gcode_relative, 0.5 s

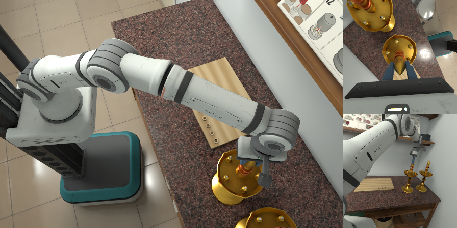R 679 -319 340, 0 1 -100, -98 19 1, 30. Base. Camera 456 -515 1060, 2 45 -89, 100 -8 -2

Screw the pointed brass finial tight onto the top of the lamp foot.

G91 G1 X0.6 Y0.4 Z-0.6 A-0.5 B0.1 C-57.8 S19.0
